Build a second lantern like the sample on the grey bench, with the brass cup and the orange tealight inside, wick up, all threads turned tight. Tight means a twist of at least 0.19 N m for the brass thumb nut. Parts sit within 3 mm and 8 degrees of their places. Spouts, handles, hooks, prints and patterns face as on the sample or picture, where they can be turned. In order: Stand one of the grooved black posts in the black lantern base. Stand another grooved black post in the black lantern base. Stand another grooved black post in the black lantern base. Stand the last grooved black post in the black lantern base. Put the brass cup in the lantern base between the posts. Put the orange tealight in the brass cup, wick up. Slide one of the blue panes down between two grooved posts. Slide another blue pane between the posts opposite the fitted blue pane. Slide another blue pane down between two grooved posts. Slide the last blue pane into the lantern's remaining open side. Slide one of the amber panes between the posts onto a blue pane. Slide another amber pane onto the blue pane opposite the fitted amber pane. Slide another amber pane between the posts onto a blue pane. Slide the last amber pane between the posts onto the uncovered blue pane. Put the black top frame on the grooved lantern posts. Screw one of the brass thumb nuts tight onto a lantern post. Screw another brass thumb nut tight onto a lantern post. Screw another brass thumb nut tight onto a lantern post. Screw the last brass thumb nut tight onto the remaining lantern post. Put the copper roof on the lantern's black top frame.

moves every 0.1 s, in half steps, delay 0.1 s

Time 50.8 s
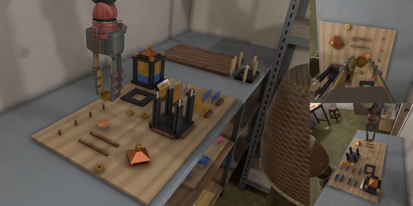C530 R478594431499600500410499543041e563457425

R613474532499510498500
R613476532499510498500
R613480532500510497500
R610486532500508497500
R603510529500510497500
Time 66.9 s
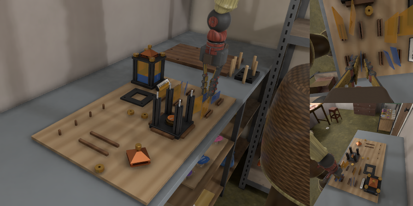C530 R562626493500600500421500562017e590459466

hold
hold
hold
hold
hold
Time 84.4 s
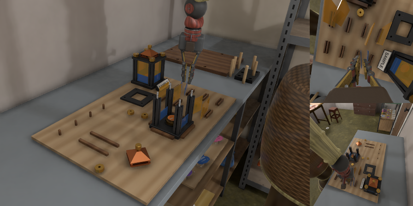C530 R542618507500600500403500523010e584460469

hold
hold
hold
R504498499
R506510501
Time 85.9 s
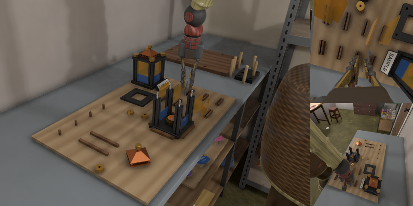C530 R543626507500600500403500524014e581466472

R503496500
hold
hold
hold
hold
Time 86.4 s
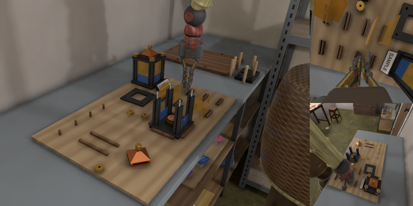C530 R543626508500600500403500524002e581465472

hold
R502494499
R502476499500498500500
R502454499500494500500
R502424499500484500500
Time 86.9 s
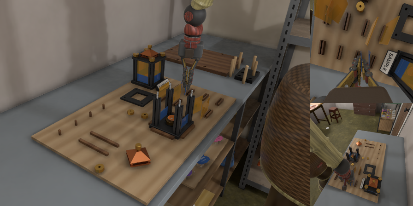C530 R543623507500600500403500523001e583463470

R501402492500472500500
R494394479500464500500
R489402463500462500500
R481418442499460498500
R474430424497460500500
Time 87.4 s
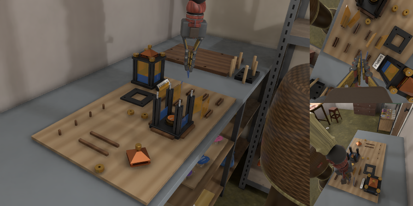C530 R541600502500600501400500497001e592447458

R469448408497460500500
R468460399497462500500
R467468394499464498500
R467470394498464501500
R466470393498464501500
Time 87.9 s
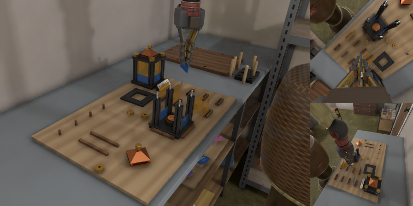C530 R533589478501600501407501464001e593441443

R466470393498464501500
R467470392497464500500
R466470393497464500500
R467474394497462500500
R469484400497462500500
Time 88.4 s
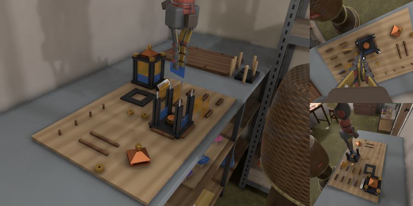C530 R523582451501600502423501436001e594437430

R475510421496464501500
R483536445497466502500
R492548470498474501500
R497540490498484501500
R502524499
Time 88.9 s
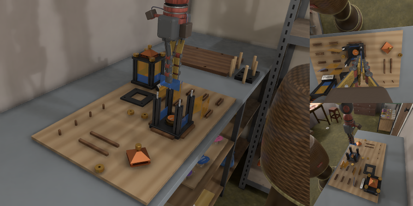C530 R518588435501600501444501417001e587441426

hold
hold
hold
hold
hold
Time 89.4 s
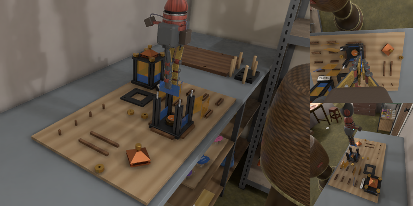C530 R518590435500600500445500417001e586442426

R503510500
R504520502
R504528502
R501526502
R503522500
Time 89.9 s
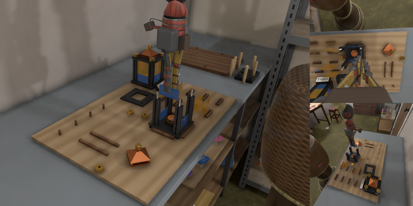C530 R518595436501600500445500417001e583445427

R504518499
R504522499
R503530500
R503542500
R503552500
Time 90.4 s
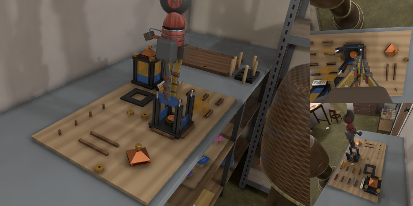C530 R518602435501600500445500417001e578449427

R503566500
R504570502
R504560502
R504544499
R504528499
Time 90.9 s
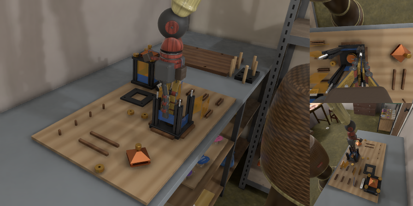C530 R518619436501600500445500417001e568459429

R504516499
R503506500
hold
hold
R503498500500500500510
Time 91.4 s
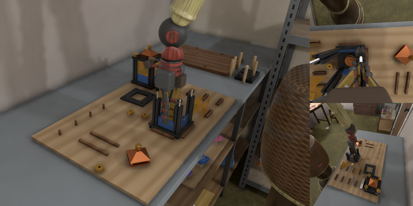C530 R518622436500600500445500417001e567461429

R503498500500500500507
hold
hold
hold
hold
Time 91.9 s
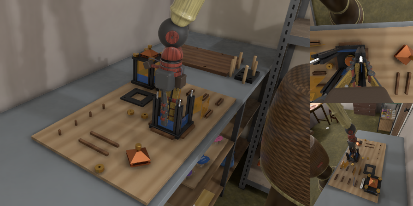C530 R518623436500600500445500417013e567461429

R503486500500502500500
R503468500500506500500
R500440500501516502500
R502414499500524500500
R504398505500530500500
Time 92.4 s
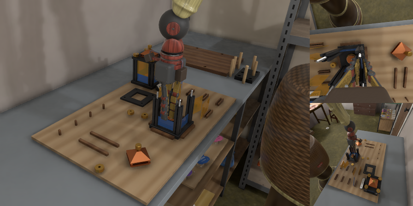C530 R518612435500600500437500423013e573454428

R505396514500536500500
R510410530500538500504
R513428546499540498500
R518452567499540498500
R520474585499538498500
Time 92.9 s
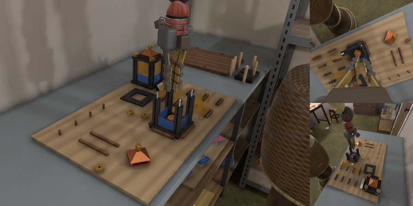C530 R520592444499600500415499448013e586443431

R526494599502536499500
R528506605502536499500
R529512606502536499500
R532516607502534499500
R530516608503534500500
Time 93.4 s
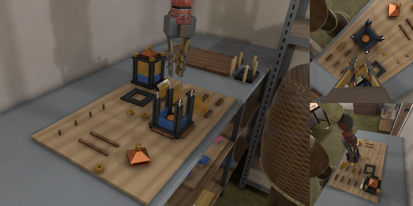C530 R526594471500600499403500477017e588444443

R530514608503534500500
R529516606503536500500
R529520606502536499500
R527530601502536499500
R524544587503536500500
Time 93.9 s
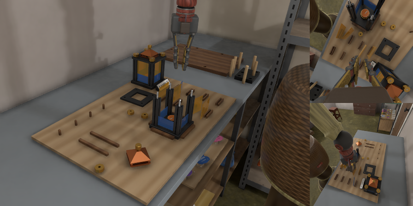C530 R533599498500600499400500508017e587450458

R520560565503538500500
R513574543503536500500
R508572524503528500500
R505560509503518500500
R501534502503510500500
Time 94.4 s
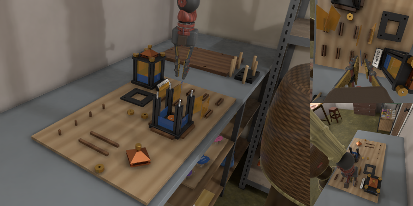C530 R536616509500600500406500535017e582461469

R503514498
hold
hold
hold
R503504500498496501500
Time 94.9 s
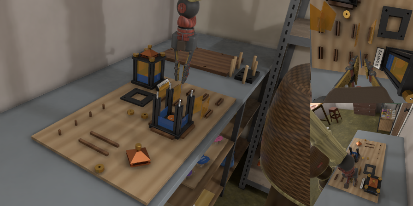C530 R536618508500600501407500536017e581463469

R504512499498492501500
R504520499500492500500
R503524498500494500500
R503522498500496500500
R503520500
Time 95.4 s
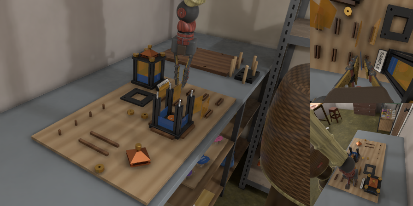C530 R536624508500600500405500531017e579466471

R503510500
hold
hold
R503496500500500500483
hold
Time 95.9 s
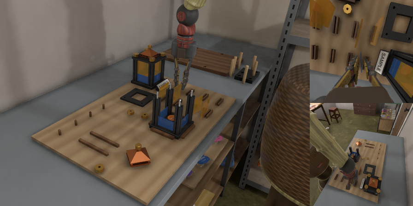C530 R536625508500600500405500531017e578467472

hold
hold
hold
hold
hold
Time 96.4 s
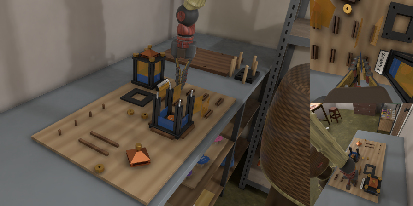C530 R536626508500600500405500531002e578467472

hold
hold
hold
R503494500
R503476500501498502500
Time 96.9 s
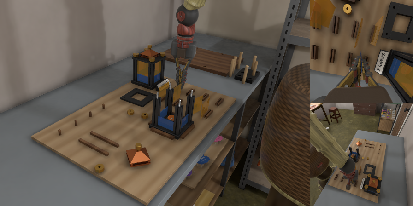C530 R536625508500600500405500531001e578467472

R502452499501494502500
R502422496500482500500
R501400492499470498500
R500392480499464498500
R499394466499460498500
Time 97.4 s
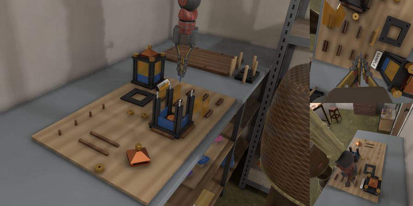C530 R536606506500600501401500513001e586455464

R497404447499458498500
R493412432499458498500
R492424418497460500500
R491430406497460500500
R492438400497460500500
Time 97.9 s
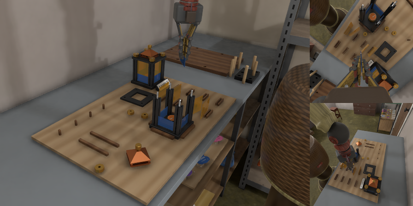C530 R533585488500600501402500478001e595441448

R490438399497462500500
R490440399497462500500
R490444399497460500500
R492462408497460500500
R493482419497460500500
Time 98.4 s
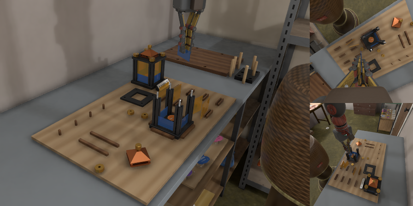C530 R530572463500600501416501446001e603433434

R494512436497458500500
R495536451498458501500
R501566469500462500500
R502578483500466500500
R504570492498474501500
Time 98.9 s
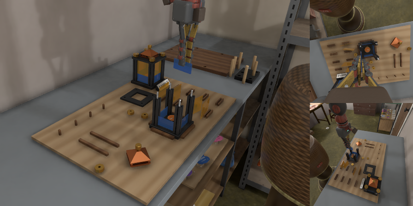C530 R529583452501600501439501421001e597437432

R503548498498484501500
R504522499
R506504501501498502500
R503496500
hold
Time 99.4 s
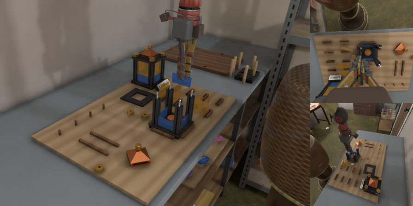C530 R529590452500600500445500416001e593440433

R502500499
R503510500
R503520500
R504526502
R504526499
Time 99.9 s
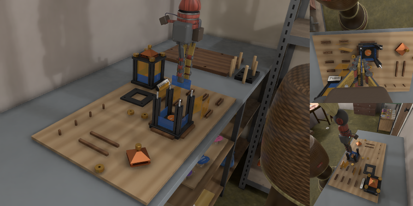C530 R529594452500600500445500417001e590442434

R504522499
R504518499
R503522500
R503530500
R503542500
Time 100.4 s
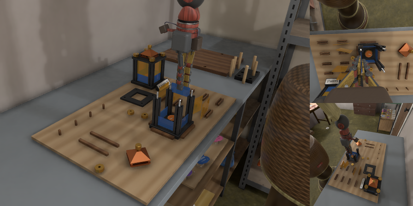C530 R529601452500600500445500417001e586445435

R503554500
R504566499
R503570500
R506560501
R503544500
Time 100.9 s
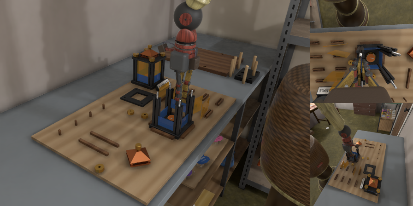C530 R529618452501600500445500416001e575456438

R504526499
R504516499
R503506500
hold
hold
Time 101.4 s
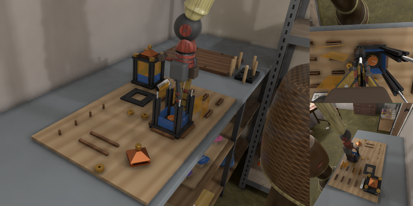C530 R529622452500600500445500416001e573459439

R501498502500500500510
R503498500500500500507
hold
hold
hold
hold
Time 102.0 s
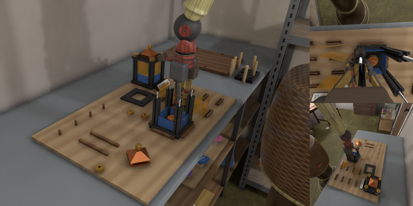C530 R529623452500600500445500416013e573459439

R503486500498502501500
R501470502498508501500
R501446502500518500500
R502426503500526500500
R499412508500534500500
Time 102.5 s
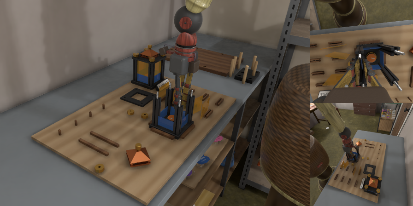C530 R529613452500600500436500423013e578452437

R495408519500538500500
R493412530500538500504
R490416540500538500500
R487422548499538498500
R484426558500538497500
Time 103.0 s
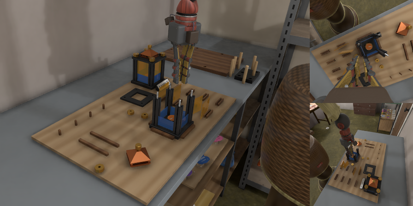C530 R527592460499600500414499449015e590442437

R481432567502538499500
R480434573500538500500
R482440575500538500500
R482446572500538500500
R483464563502538499500
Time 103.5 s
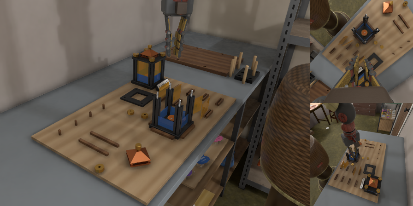C530 R521576478500600500402500480017e593439442

R484482555502540499500
R490504543502540499500
R492522536501538502500
R497544525501538502500
R499566516501538502500
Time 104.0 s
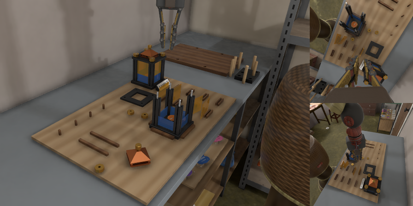C530 R518579489500600500401500515017e588443449

R502582506500538500500
R503592500500538500500
R503594500501538502500
R504590499501536502500
R504574499501528502500
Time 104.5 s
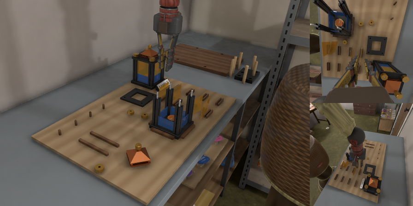C530 R518603490500600500412500547017e578455455

R504554499501520502500
R504530499501510502500
hold
hold
R503496500500500500500
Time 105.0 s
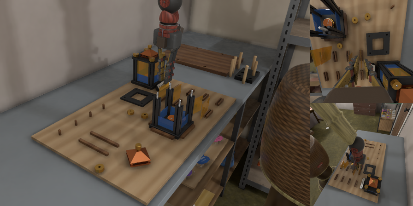C530 R518611490500600500416500555017e575459457

hold
R503504500
R503514500500498500500
R504522499
R503524500
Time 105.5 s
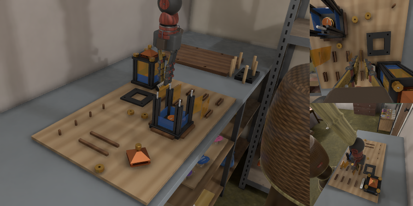C530 R518614490500600500416500554017e573461458

R503524500
R503522500
R503514500
hold
hold
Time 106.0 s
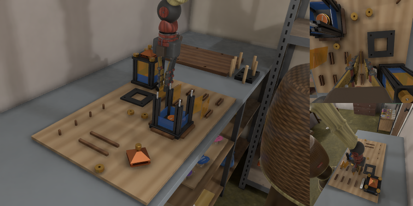C530 R518619490500600500416500554017e571464459

R503496498500500500483
hold
hold
R501496502
hold
hold
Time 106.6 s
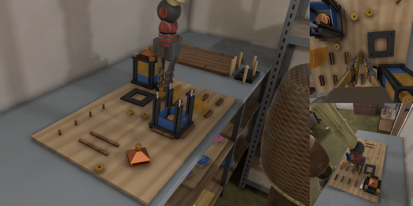C530 R518619490501600500416500554010e571464459

hold
hold
hold
hold
R503494500
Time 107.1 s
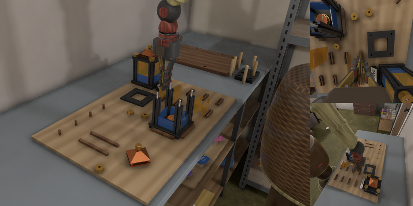C530 R518619490501600500416500554002e571464459

R503478500
R502456499
R502426493
R503406480
R502402460
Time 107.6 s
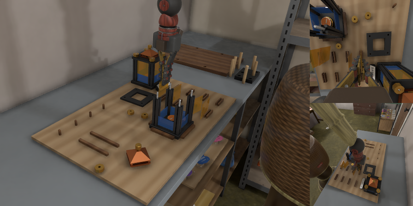C530 R518609489500600501416500554001e577456455

R499410440
R496426420
R495440405
R496450400
R498454398
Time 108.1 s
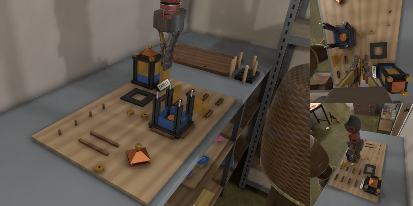C530 R517590471500600501416499554001e585444440

R497456401
R497462411
R500484437
R502504466
R500512487
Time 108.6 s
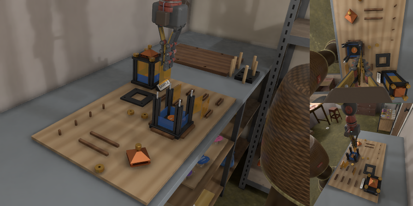C530 R516582450500600501416500554001e588440431

R500504497498502501500
hold
hold
hold
hold
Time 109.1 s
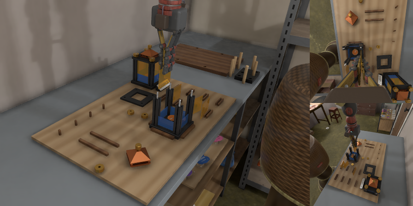C530 R515584449500600500417500555001e588441431

R503496500
hold
hold
hold
R504508499
R504520499
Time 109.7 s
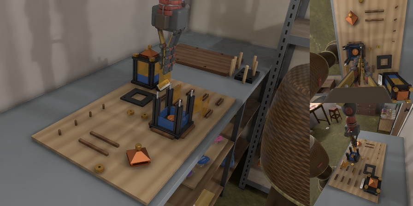C530 R515583449500600500417500555001e588441431

R503528500
R501526502
R503522500
R504518499
R504522499
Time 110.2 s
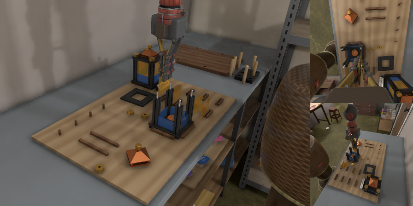C530 R515591449500600500417500555001e584444432

R504530499
R503542500
R503550500
R504548502
R503538500501500502500
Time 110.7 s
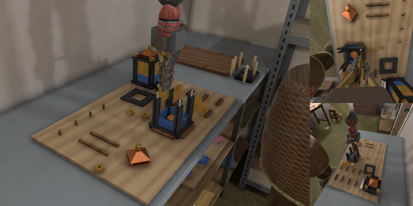C530 R515601449500600500417500555001e577450434

R504526499
R504518499
hold
R503500500
hold
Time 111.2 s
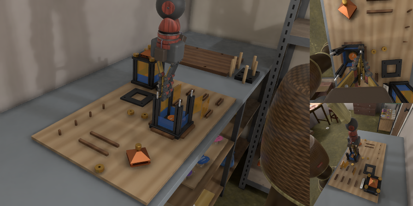C530 R515607449500600501417499555001e575452434

hold
R503498500500500500510
R503498500500500500507
hold
hold
